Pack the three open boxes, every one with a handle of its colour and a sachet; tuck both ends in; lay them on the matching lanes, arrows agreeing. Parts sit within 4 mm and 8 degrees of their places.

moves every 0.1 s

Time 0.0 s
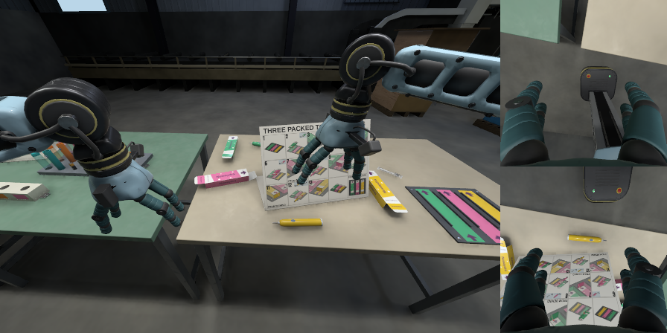C538 R545562326500600500401500488112t519434631i519566631m481566631r481434631e604520279 L446573302500600500599500512112t519566631i519434631m481434631r481566631e386530257 E493538

R500499499 L500500499
R500498499 L500498499
R500494499e499495501 L500494499e500495501
R500489499e500489501 L500488499e500489501
R500482499e500482501 L500482499e500482500
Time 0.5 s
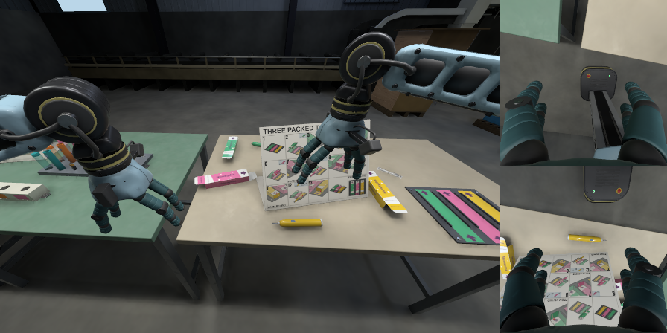C538 R545562326500600500401500488112t519434631i519566631m481566631r481434631e604520279 L446573302500600500599500512112t519566631i519434631m481434631r481566631e386530257 E493538

R500476498e500476500 L500476499e500476500
R500469498e499472500 L500470498e501472500
R500464499e498469500 L500465499e501470501
R500465499e498469501 L500465499e501469501
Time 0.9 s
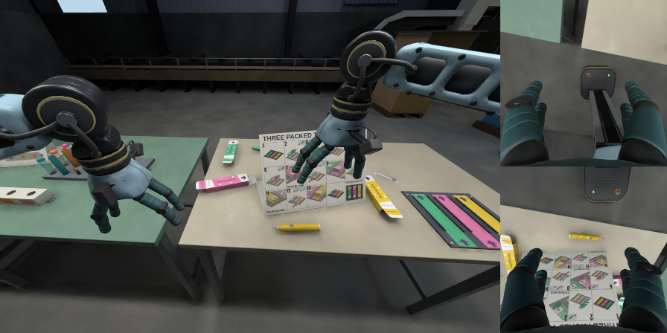C538 R545561326500600500401500488112t519434631i519566631m481566631r481434631e604520278 L446572302500600500599500512112t519566631i519434631m481434631r481566631e386530257 E493538

R500468499e499469501 L500467499e501470501
R500470499e499470501 L500469499e500470501
R500470499e499470501 L500470499e500470501
R500469499e499470501 L500469499e500470501
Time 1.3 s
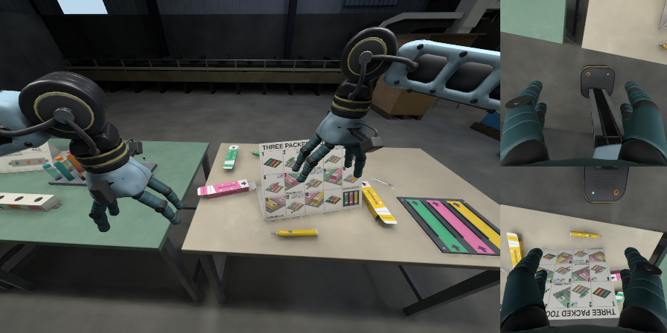C538 R545560326500600500401500488112t519434631i519566631m481566631r481434631e603520278 L446571302500600500599500512112t519566631i519434631m481434631r481566631e386530257 E493538

R500468498e499470501 L500469499e501469501
R500470498e500470501 L500470498e500470501
R500470498e500469501 L500470498e500469501
R500468499e499468501 L501468498e500468501
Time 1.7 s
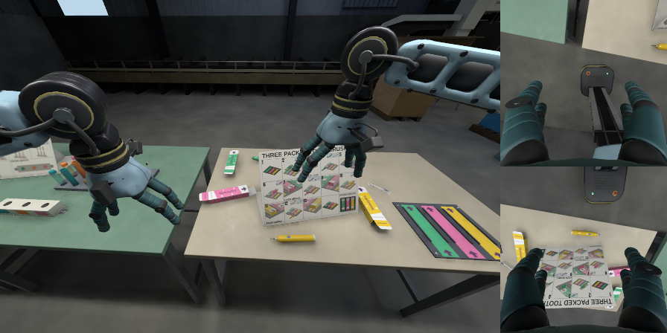C538 R545560326500600500401500488112t519434631i519566631m481566631r481434631e604520278 L446571302500600500599500512112t519566631i519434631m481434631r481566631e386530257 E493538

R500467499e499468501 L500467499e501468501
R500467499e499468500 L500467499e501468501
R500469499e499469500 L500469499e501469501
R500470499e499470500 L500470499e501470501
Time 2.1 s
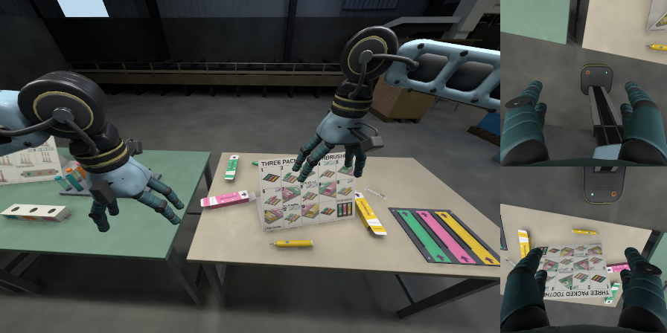C538 R545560326500600500401500488112t519434631i519566631m481566631r481434631e603519278 L446571302500600500599500512112t519566631i519434631m481434631r481566631e386530257 E493538

R500471499e500471501 L500471499e500471501
R500470498e500471501 L500470499e500471501
R500470498e500470501 L500470499e500470501
R500470498e500470501 L500470498e500469501
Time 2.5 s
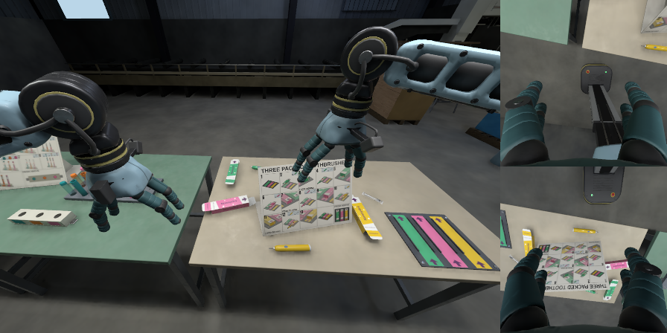C538 R545560326500600500401500488112t519434631i519566631m481566631r481434631e604520278 L446571302500600500599500512112t519566631i519434631m481434631r481566631e386530257 E493538

R500471499e500469501 L500471498e500469501
R500475499e500471501 L500475498e500471501
R501481499e500477501 L500481499e500477501
R501488499 L500488499
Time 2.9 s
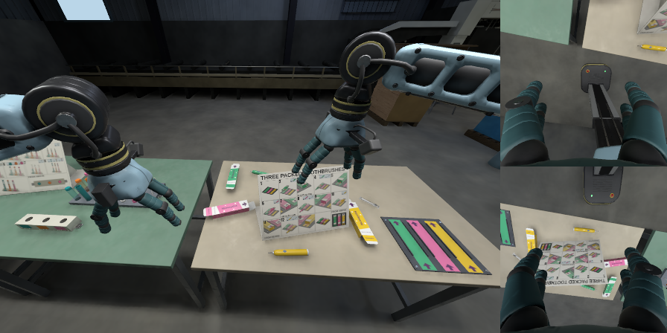C538 R545562326500600500401500488112t519434631i519566631m481566631r481434631e604520279 L446573302500600500599500512112t519566631i519434631m481434631r481566631e386530257 E493538

hold
hold
hold
hold
hold
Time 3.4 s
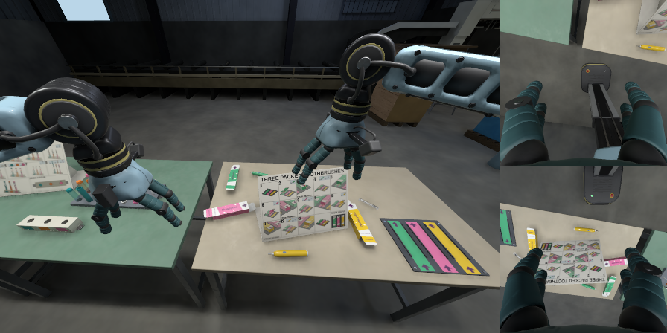C538 R545562326500600500401500488112t519434631i519566631m481566631r481434631e604520278 L446573302500600500599500512112t519566631i519434631m481434631r481566631e386530257 E493538

E489510
E468530
E448548
E445551
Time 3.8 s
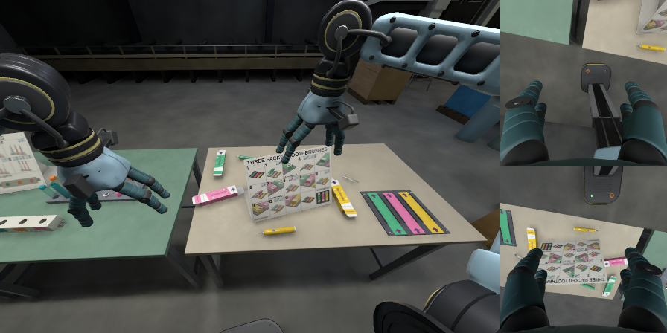C545 R532560332500600500403500475112t519434631i519566631m481566631r481434631e597518293 L437570296500600500597500525112t519566631i519434631m481434631r481566631e383528243 E486545

E461536
hold
hold
hold
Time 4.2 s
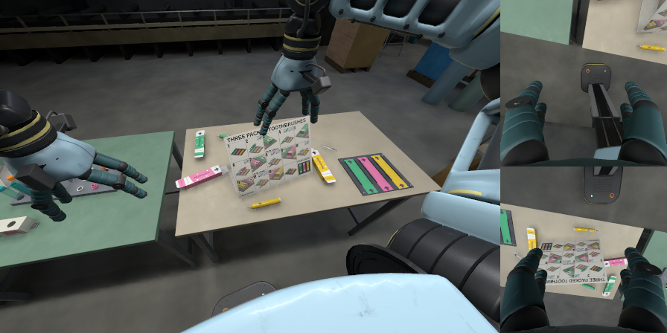C550 R522558336500600500406500465112t519434631i519566631m481566631r481434631e590516303 L431569290500600500594500535112t519566631i519434631m481434631r481566631e382526233 E480550

hold
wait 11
B500499500
B502493498
B505484495
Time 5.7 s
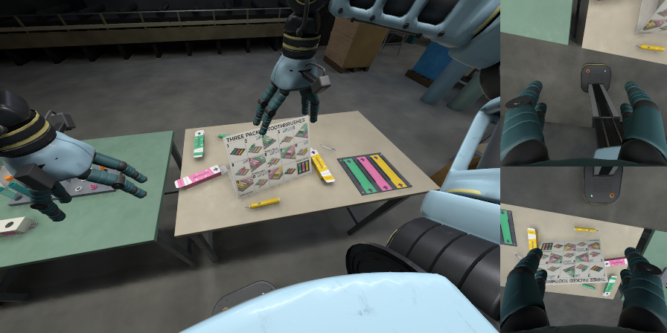C550 R522557336501600500406501465112t519434631i519566631m481566631r481434631e590516304 L431569290500600500594499535112t519566631i519434631m481434631r481566631e383526233 E480550

B509473491
B512463488
B515453485
B517446483
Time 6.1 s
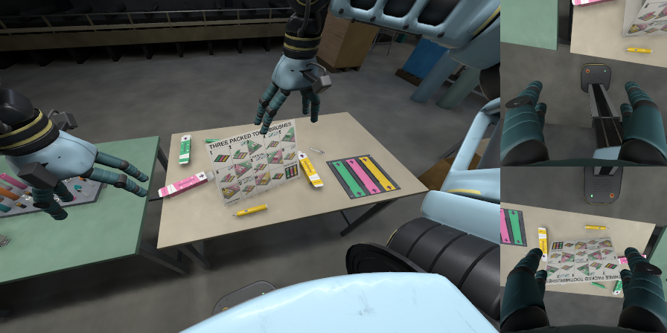C550 R522558336500600500406500466112t519434631i519566631m481566631r481434631e588516302 L432569291500600500594500535112t519566631i519434631m481434631r481566631e381526231 E480550

B518441481
B519438480
B519437480
B519437480
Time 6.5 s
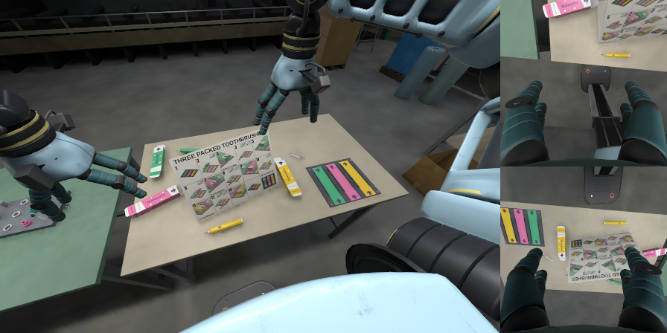C550 R522558336500600500406500465112t519434631i519566631m481566631r481434631e587516302 L431569290500600500594500535112t519566631i519434631m481434631r481566631e380526229 E480550

B518439480
B518444482
R500499498 B516450484
B513458486
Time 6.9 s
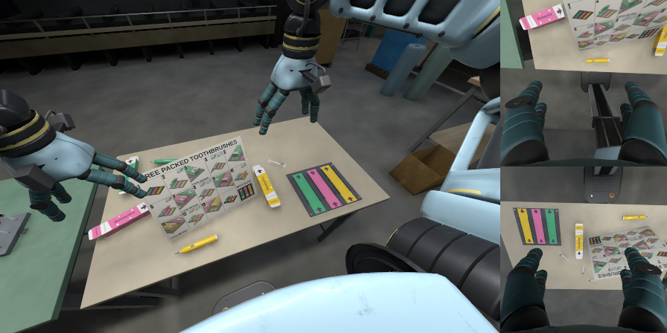C550 R522558335500600500406500465112t519434631i519566631m481566631r481434631e586516301 L431568290500600500594500535112t519566631i519434631m481434631r481566631e379526229 E480550

B510467489
B507477493
B504488496
hold
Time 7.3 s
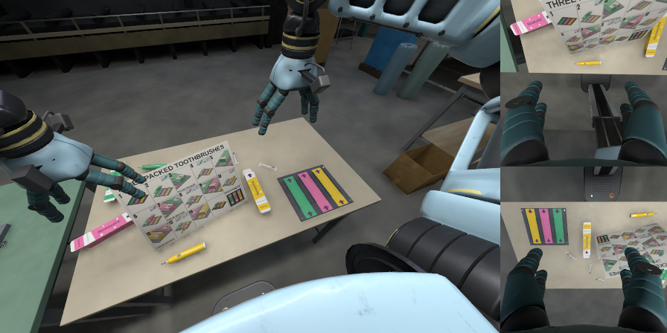C550 R521558335500600500406500465112t519434631i519566631m481566631r481434631e588516302 L430568290500600500594500535112t519566631i519434631m481434631r481566631e381526231 E480550

hold
hold
hold
hold
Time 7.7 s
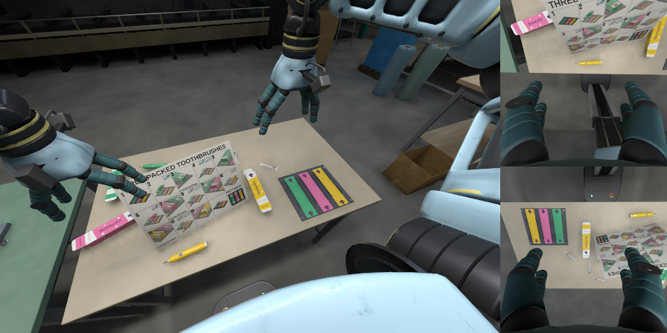C550 R522558336500600500406500465112t519434631i519566631m481566631r481434631e590516304 L431569290500600500594500535112t519566631i519434631m481434631r481566631e383526233 E480550

hold
hold
hold
hold
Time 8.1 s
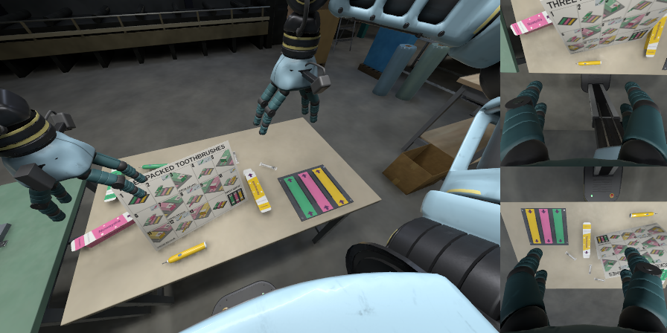C550 R522558336500600500406500465112t519434631i519566631m481566631r481434631e590516303 L431569290500600500594500535112t519566631i519434631m481434631r481566631e382526232 E480550

R496523504501500500500t500507500i500493500m500493500r500507500 L500526497500487500500t500493500i500507500m500507500r500493500
R493547511502500501500t500512500i500488500m500488500r500512500 L502552496500474500500t500488500i500512500m500512500r500488500
R491568516503500501500t500512500 L503575494500463500500t500488500i500512500m500512500r500488500
R489576519504500502500t500511500i500489500m500489500r500511500 L504583493500459500500t500489500i500511500m500511500r500489500e493523502
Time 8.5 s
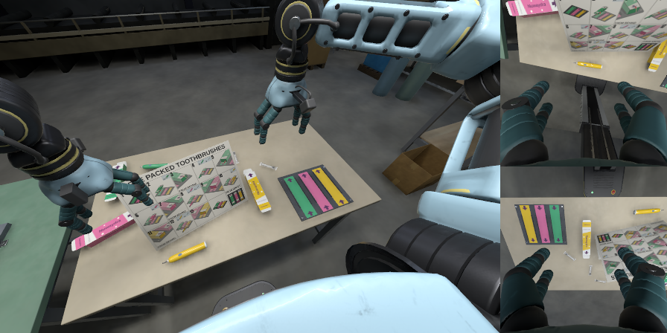C550 R520571339500600501406500466093t519446631i519555631m481555631r481445631e589519306 L431583290500600499582500557093t519554631i519445631m481445631r481555631e381530233 E480550

R488579518505500502500t500511500i500489500m500489500r500511500 L504586492501457500500t500489500i500511500m500511500r500489500e494523504
R488580517505500502500t500511500i500489500m500489500r500511500 L505586490501456500500t500489495i500511497m500511497r500489497e496523508
R488580516505500502500t500500499i500499500m500499500r500501500 L505586490501456500500t500489490i500511493m500511493r500489493e498527513
R488580517505500502500t500503500i500494500m500494500r500506500 L504587491501456500500t500484483i500513486m500513486r500487486e499528515
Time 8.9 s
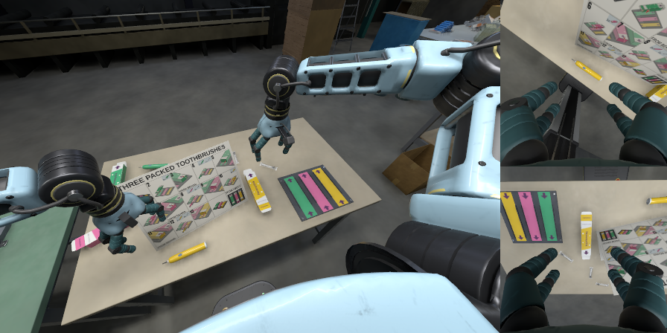C550 R516595345499600506406501466076t519454631i519547632m481547632r481453632e586525311 L432610288500600499548501588066t519540625i519458628m481458628r481542628e380537235 E480550

R488580518505500502500t500503500i500497500m500497500r500503500e482531521 L503588493501456500500t500485484i500516483m500516483r500484483e502531520
R488581519505500502500 L502588495501456500500t500488488i500513485m500513485r500486485e504533522
R488580519505500503500t500501500i500500499m500500499r500499500e478540521 L502588496501456500500t500496495i500510489m500510489r500490489e506537524
R488581518505500503500t500504500i500494500m500494500r500506500e478544519 L502587496501457500500t500498498i500504496m500504496r500496496e508540524
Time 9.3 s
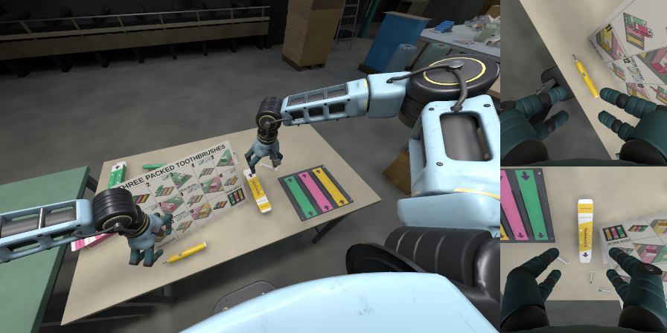C550 R512619351497599510406501466070t519458631i519544631m481544631r481456632e580534318 L433637287500600499504501600038t519527611i519473612m481473612r481527612e381546241 E480550

R489580517505500503500t500501500i500498500m500498500r500502500 L502582496501459500500t500499498i500503497m500503497r500498497e509541520
R489579517505499502500t500504500i500495500m500495500r500505500 L502573496501464500500t500498499i500502500m500502500r500498500e511539518
R490574516505499502500t500499500i500501500m500501500r500500499 L502557496501471500500t500496498i500505498m500505498r500495498
R490566514504500502500e476547507 L501541497501479500500t500499499i500502499m500502499r500498499
